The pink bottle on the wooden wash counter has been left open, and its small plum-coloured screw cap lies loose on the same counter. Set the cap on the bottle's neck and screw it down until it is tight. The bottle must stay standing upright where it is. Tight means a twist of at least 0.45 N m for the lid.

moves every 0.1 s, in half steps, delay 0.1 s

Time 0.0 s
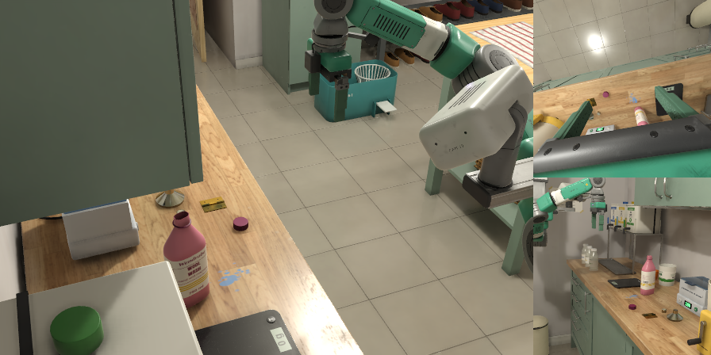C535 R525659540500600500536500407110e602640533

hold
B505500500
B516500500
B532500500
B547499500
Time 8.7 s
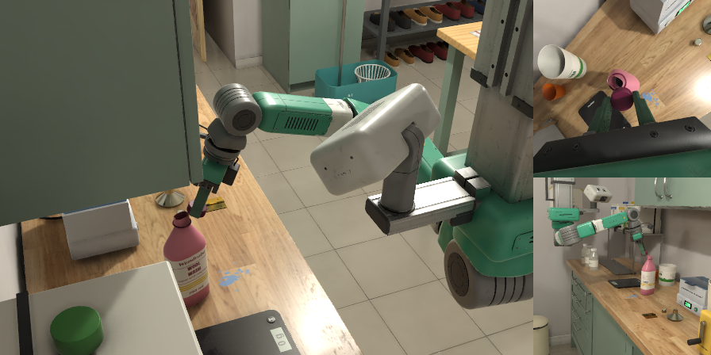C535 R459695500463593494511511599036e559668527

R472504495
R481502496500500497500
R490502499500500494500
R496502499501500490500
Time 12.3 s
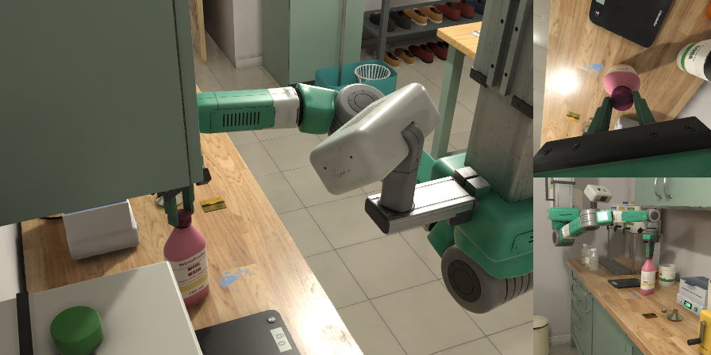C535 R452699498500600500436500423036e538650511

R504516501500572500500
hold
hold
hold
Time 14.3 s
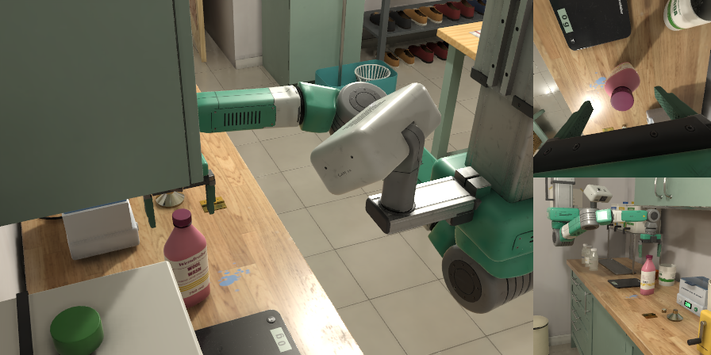C535 R453699499500600500407500464108e538648510

hold
R501522499
R503558500
R501582501
R501582501e498536514
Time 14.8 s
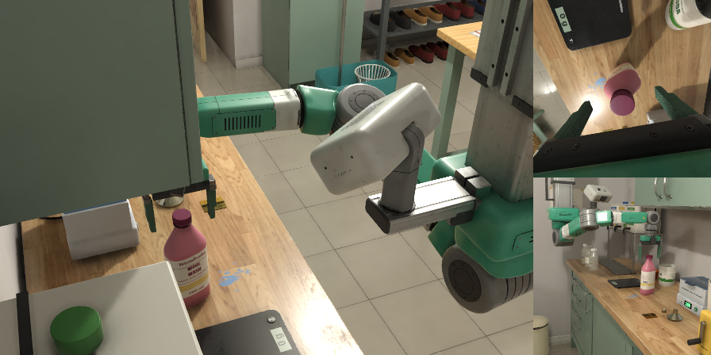C535 R453704498500600500407500464109e538651512

R500564500e500522508
R500544500
R500530500
R501524499
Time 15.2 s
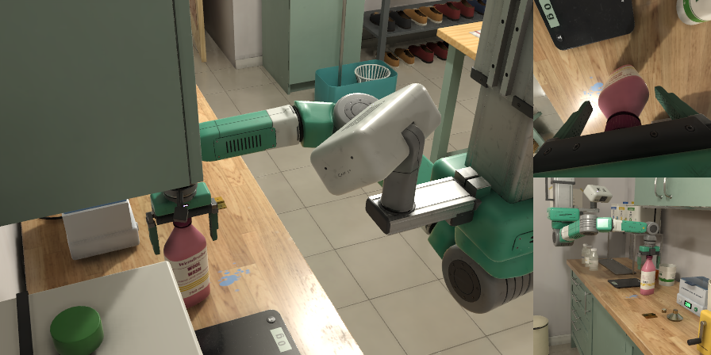C535 R453716499500600500407500464109e538656514

R504528498
R507534498
R507536498
hold
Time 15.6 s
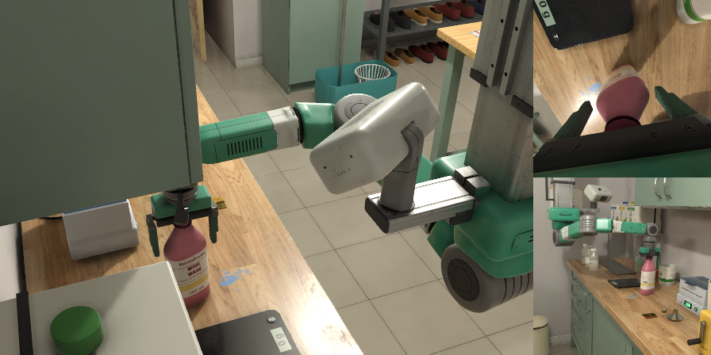C535 R453718499498600500407498464109e539657515

hold
R508540497
R508544497500506497500
R510546498500536497500
R510546498498568496500e496506499
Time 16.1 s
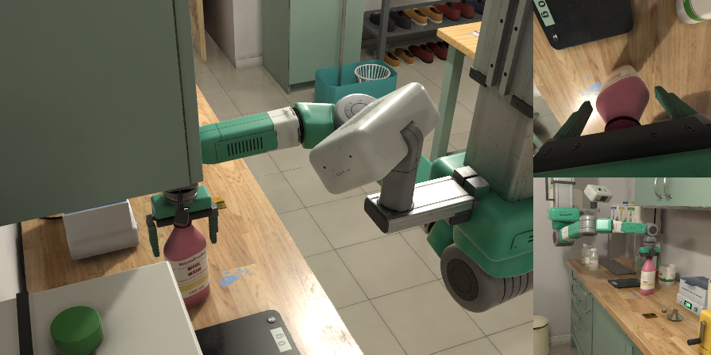C535 R453718499498600500406498465109e539657515

R510546498498588496500e493500496
R510546498498588496500e493502496
R510546498500560497500
hold
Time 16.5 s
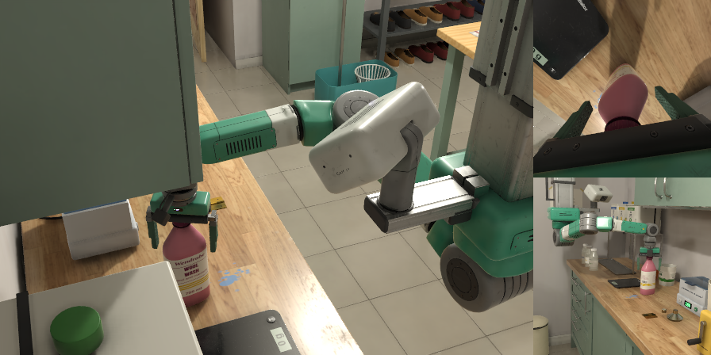C535 R452718499498600500401498515109e539654514

hold
hold
R508520500
R507494501
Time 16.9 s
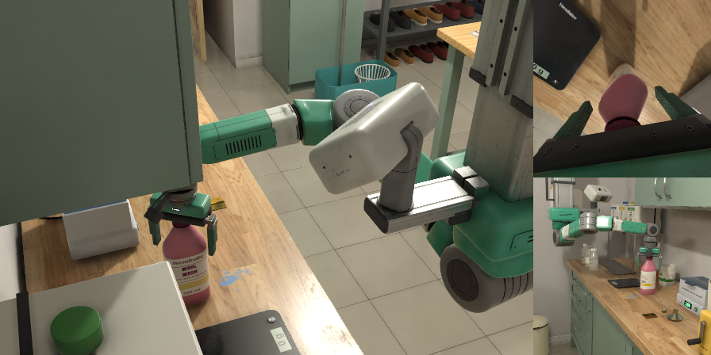C535 R452718499498600501403498525109e539654513

R507466504
R509440511e510490504
R522432526e526486513
R541444544e543482521
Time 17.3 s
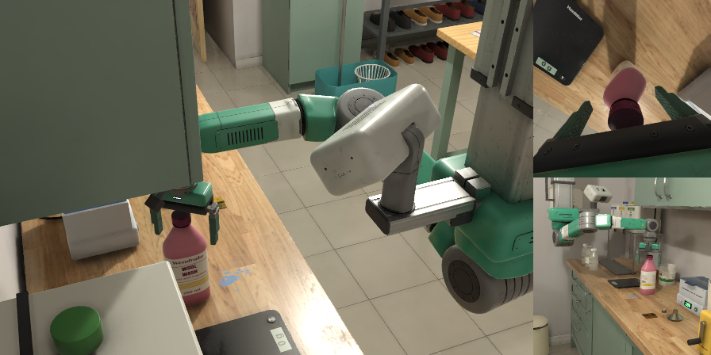C535 R454710500499600500403499526109e539653513

R558462559e558486529
R565480565e562510539
R566492570
R564494567
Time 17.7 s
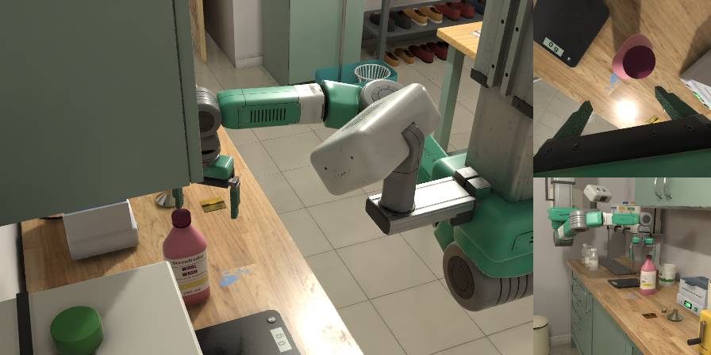C535 R466703512499600501404499526109e550651519

R556496557
R546496545
R525498526
hold
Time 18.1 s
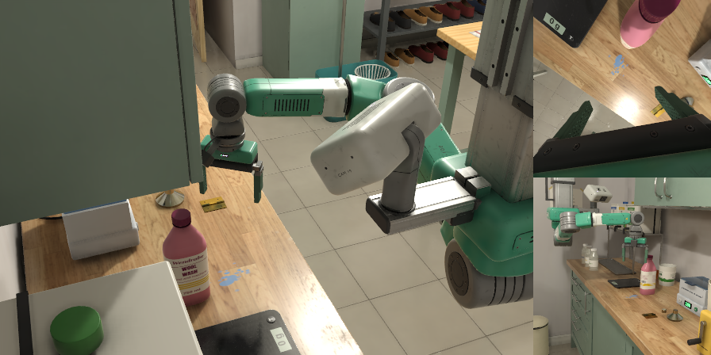C535 R476702522499600501404499526109e562653524

hold
hold
hold
hold
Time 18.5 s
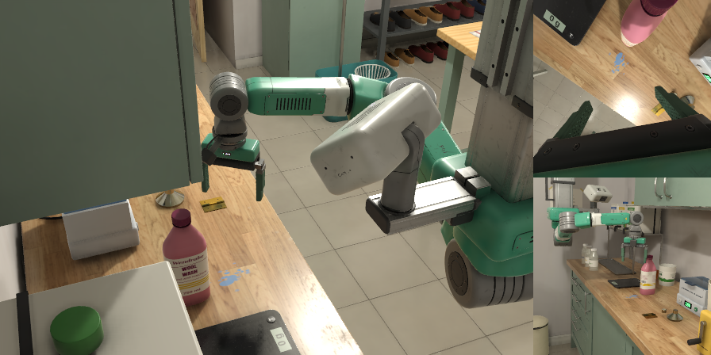C535 R476702523500600500404499526109e563653524

hold
hold
hold
hold
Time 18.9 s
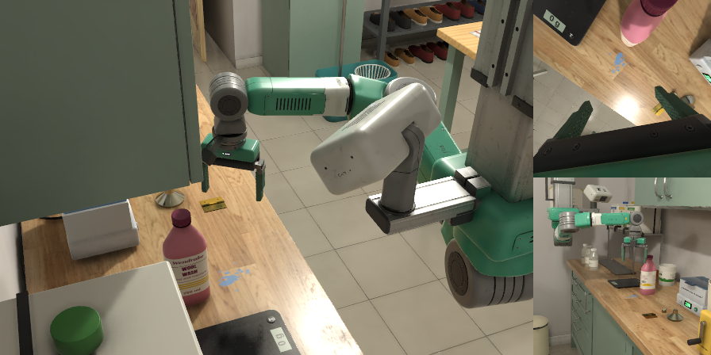C535 R476702523500600501404499526109e563653524

hold
hold
hold
hold
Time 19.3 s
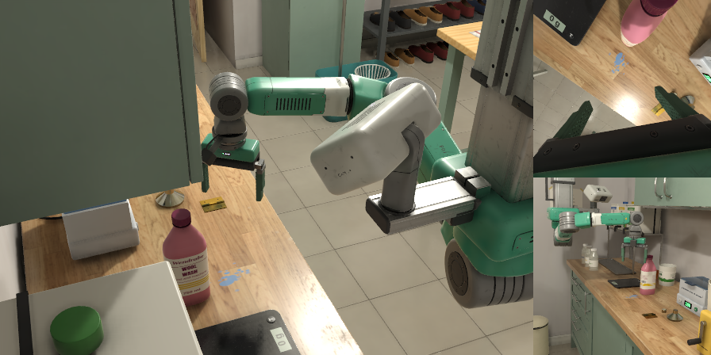C535 R476702523500600501404499526109e563653524

done
